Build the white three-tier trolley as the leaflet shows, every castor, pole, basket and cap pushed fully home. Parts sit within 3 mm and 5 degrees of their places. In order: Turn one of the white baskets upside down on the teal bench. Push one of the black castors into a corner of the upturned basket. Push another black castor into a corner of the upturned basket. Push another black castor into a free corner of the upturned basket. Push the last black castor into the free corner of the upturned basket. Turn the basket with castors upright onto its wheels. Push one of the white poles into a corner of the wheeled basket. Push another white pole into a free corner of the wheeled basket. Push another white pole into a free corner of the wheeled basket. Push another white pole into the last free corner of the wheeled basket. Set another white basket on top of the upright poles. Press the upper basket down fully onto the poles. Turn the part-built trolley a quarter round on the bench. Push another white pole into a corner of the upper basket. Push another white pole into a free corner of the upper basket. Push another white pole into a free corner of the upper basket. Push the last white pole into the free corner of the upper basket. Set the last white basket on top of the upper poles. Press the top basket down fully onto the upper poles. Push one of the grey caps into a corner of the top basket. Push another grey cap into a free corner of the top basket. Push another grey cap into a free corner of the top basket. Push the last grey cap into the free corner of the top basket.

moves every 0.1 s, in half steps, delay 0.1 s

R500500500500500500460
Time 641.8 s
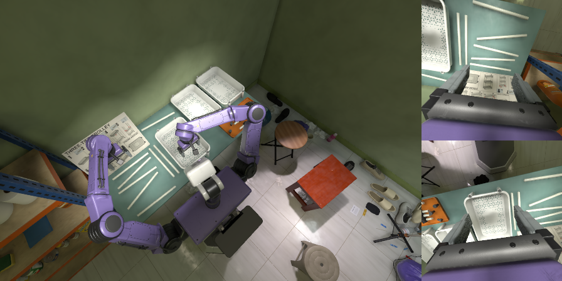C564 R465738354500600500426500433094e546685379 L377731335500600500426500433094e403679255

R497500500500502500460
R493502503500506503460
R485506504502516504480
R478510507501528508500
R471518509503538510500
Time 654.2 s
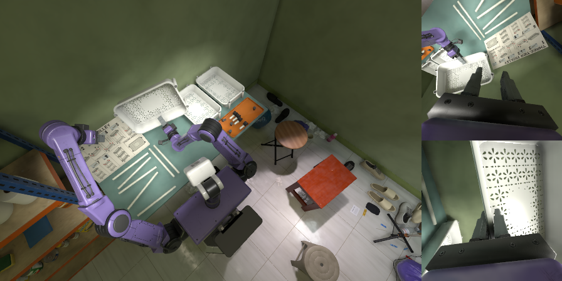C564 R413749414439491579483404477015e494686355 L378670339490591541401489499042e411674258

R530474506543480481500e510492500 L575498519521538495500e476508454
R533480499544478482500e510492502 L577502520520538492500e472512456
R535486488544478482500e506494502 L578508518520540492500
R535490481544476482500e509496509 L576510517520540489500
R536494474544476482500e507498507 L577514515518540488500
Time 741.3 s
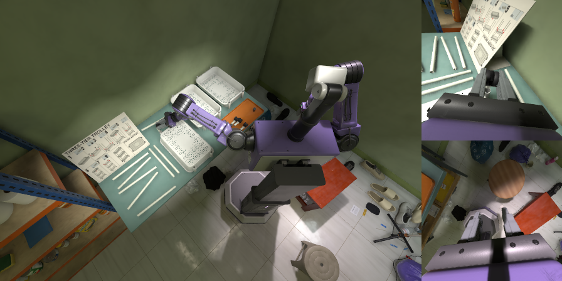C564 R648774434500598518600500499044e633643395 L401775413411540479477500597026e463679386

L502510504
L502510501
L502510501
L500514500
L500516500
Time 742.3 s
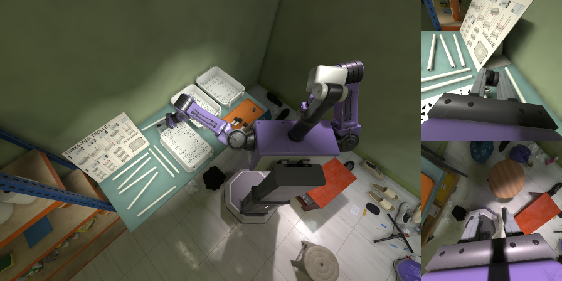C564 R649774434500598518600500499044e633643395 L402778414410539479477500597026e464683388

hold
L498500499
L500490497
L500480497e494478481
L500472497501500498500e494478481
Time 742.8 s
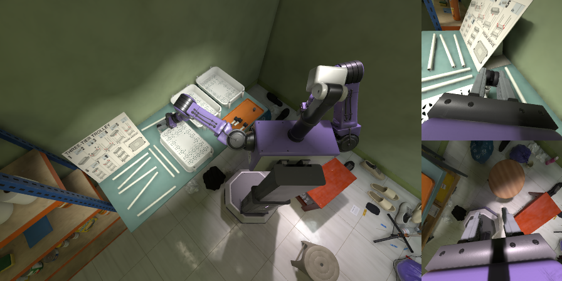C564 R648775434500598518600500499044e633643395 L401778414411540479477500597026e464683388

L501476498
hold
hold
hold
hold
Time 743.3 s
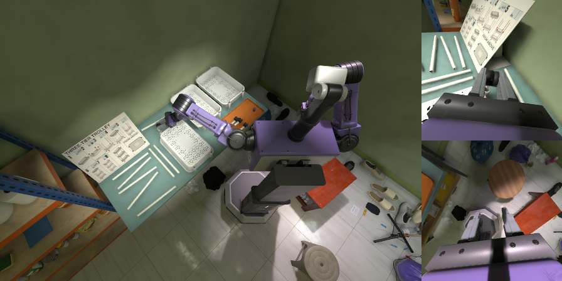C564 R648774434500598518600500499044e633643395 L402775414411541479477500597026e463679386

hold
hold
L501500498
L501504498
L500508497
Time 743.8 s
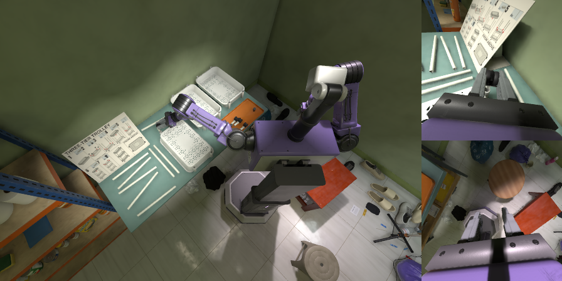C564 R648774434500598518600500499044e633643395 L402775414411541479477500597026e463679386

L500512497
L501512498
L501512498
L501514498
L501516498
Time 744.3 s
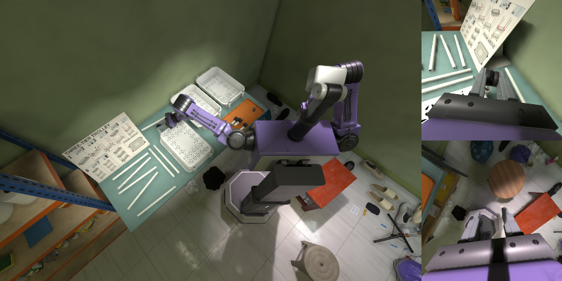C564 R648774434500598518600500499044e633643395 L402777413411541479477500597026e463681386

L501516498
L500514500
hold
hold
hold
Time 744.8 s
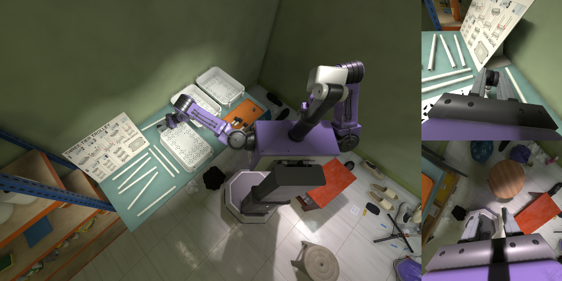C564 R649775434500598518600500499044e633643395 L402778413410539479477500597026e463683388

hold
L500500500
L500490500
L500480500e494480484
L500472500e495476482
L500474497
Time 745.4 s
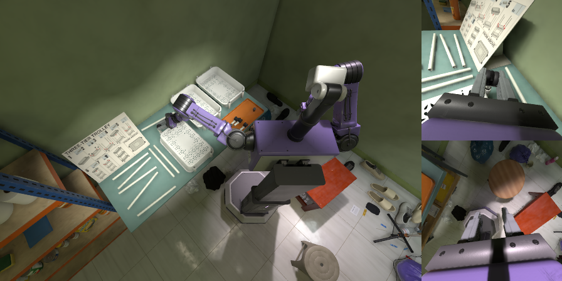C564 R648774434500598518600500499044e633643395 L402777414411541479477500597026e463681387

hold
hold
hold
hold
L500500500
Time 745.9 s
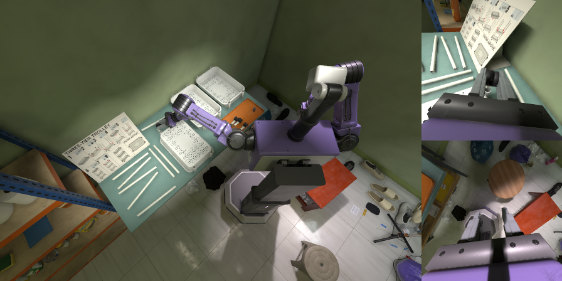C564 R648774434500598518600500499044e633643395 L402775413411541479477500597026e463679385

hold
hold
L502502501
L503506502
L503510502
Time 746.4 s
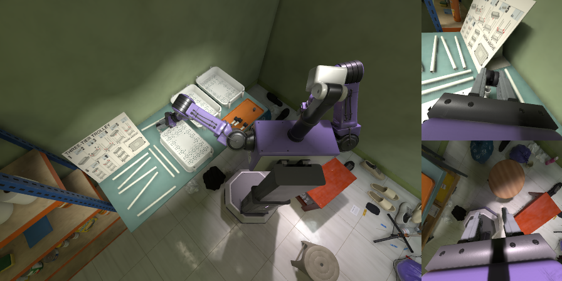C564 R648774434500598518600500499044e633643395 L402775413411541479477500597026e463679385

L503512502
L503512502
L502512501
L502514501
L500516500
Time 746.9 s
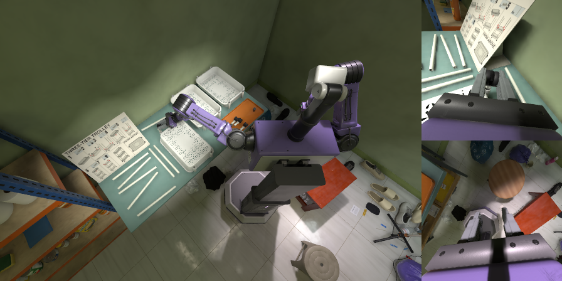C564 R648774434500598518600500499044e633643395 L402777414411540479477500597026e463681387

L500516500
L500514500
hold
hold
hold
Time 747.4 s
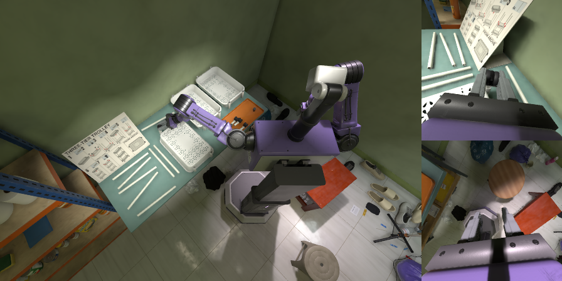C564 R648774434500598518600500499044e633643395 L402780414411540479477500597026e463683388

hold
L501504498
L501510498
L500518500
L500526500e498526506
L500530500
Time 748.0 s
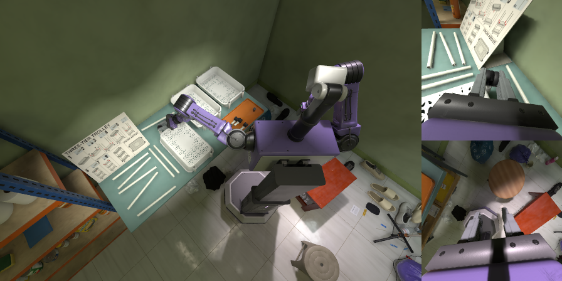C564 R648774434500598518600500499044e633643395 L402781413411540479477500597026e464684388

L500532500
L500534500
L500534500
L500530500
L500524500
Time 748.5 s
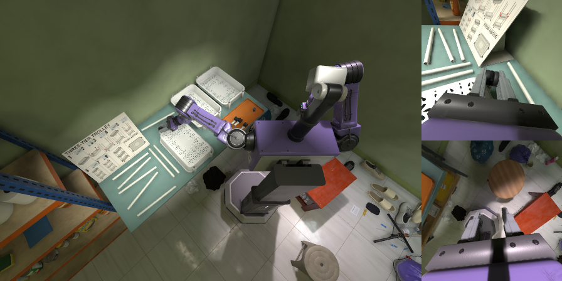C564 R648774434500598518600500499044e633643395 L402787413411540479477500597026e464689390

hold
L500518500
hold
hold
hold
L500512500
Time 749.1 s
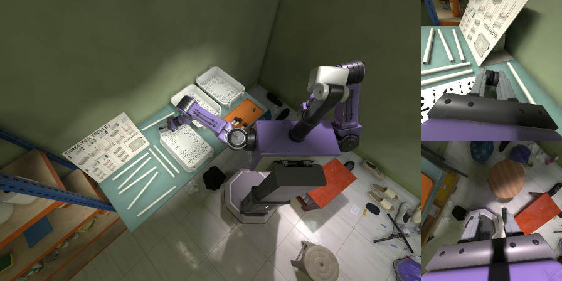C564 R649775434500598518600500499044e633643395 L402787414410538479477500597026e465691392

L500506500502500494518
L500504500
L499498502501500496500
hold
L506492499
L510490500
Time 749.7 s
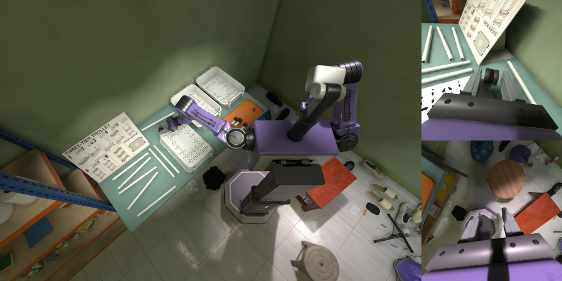C564 R648774434500598518600500499044e633643395 L402788414411540479477500597044e465690391

L515488503e498490496
L533478509e501476496
L549466510e504468498
L557460513e507464500
L554462511
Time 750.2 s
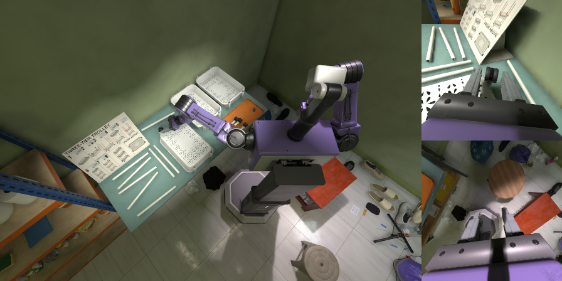C564 R648774434500598518600500499044e633643395 L405786414411541479477500597044e464687391

L536474508
L521486505
hold
hold
hold
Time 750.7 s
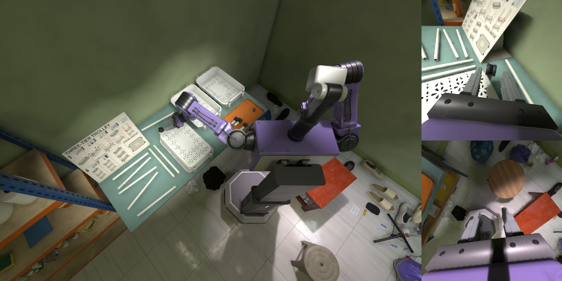C564 R648774434500598518600500499044e633643395 L413780416411541479477500597044e466682391

hold
L509496504496502499500
L519492508492506497500
L539488518485514494500
L559486527478520489500e513478509
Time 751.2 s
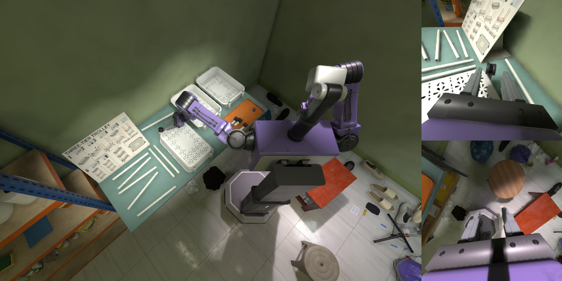C564 R648774434500598518600500499044e633643395 L415780417411541480479502598044e466682391

L575488533470528486500e516476512
L586490538465530483500e518478513
L590494539463534483500e520480517
L593498539461534482500e522482518
L594500537461536482500e522482518
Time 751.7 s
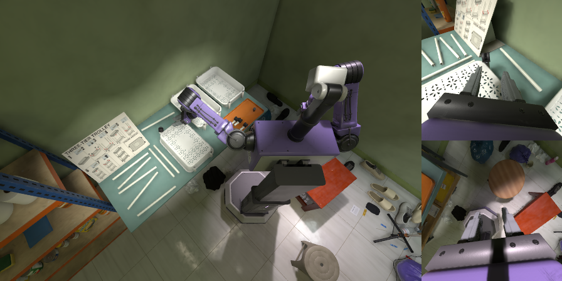C564 R648774434500598518600500499044e633643395 L429778423412546487498522597044e469678393

L594500537462534481500e522484518
L595502535464536482500e522486518
L595502535464534482500e522488518
L596504534464536482500e520490517
L596504534462534481500e522492518
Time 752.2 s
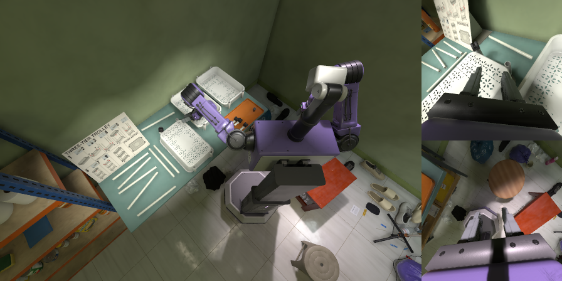C564 R648775434500598518600500499044e633643395 L447778430416554495523544587044e473675397

L597506532462536481500e522492518
L596506531462536481500e522498521
L596506531463536479500e522496518
L597506529463534479500e521500519
L597506529463534479500e522504521
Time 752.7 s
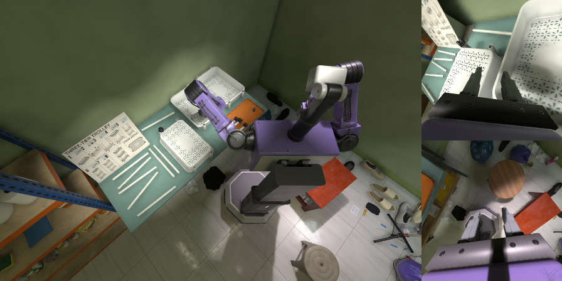C564 R648774434500598518600500499044e633643395 L463779435422562499545558568044e478674401

L598506528465534480500e522506521
L598508528463534479500e524508522
L598508525463534479500e524510522
L598508525463534479500e525512523
L598508525463536479500e527514524
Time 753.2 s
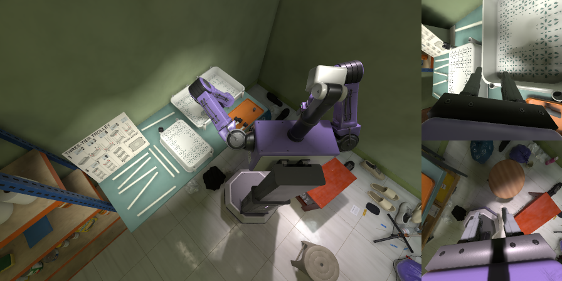C564 R648774434500598518600500499044e633643395 L483780441431573499567564538044e482674405

L599510523463534479500e529516525
L599508523463534479500e530518526
L598510520463534479500e530522526
L598510520462534478500
L599510519462534478500
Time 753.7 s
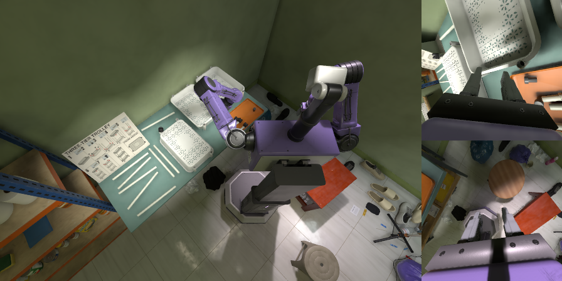C564 R648774434500598518600500499044e633643395 L499782445440580496579561510044e488677410

L599510519462534478500
L599510516463534479500
L599510516463534479500e542538527
L597512515463532479500
L598512513462532478500
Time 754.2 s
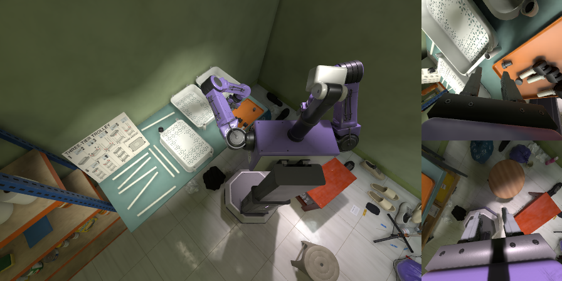C564 R648774434500598518600500499044e633643395 L518784449449585487585548478044e496682415

L597514512462532478500
L597514512461534480500
L596516509461534480500
L596518509462534481500
L593520507463532479500
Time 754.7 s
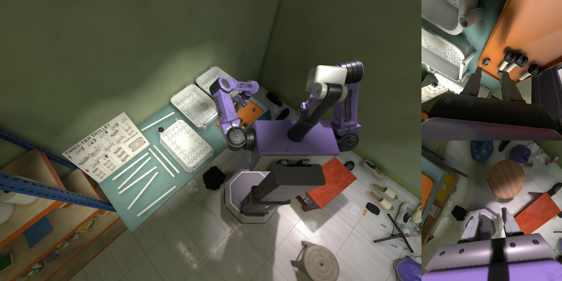C564 R648774434500598518600500499044e633643395 L538786451457586474581525448044e507691420

L590522505465530480500
L578526501470526484500e567562506
L564530499475522487500
L547530496484516491500
L530526496
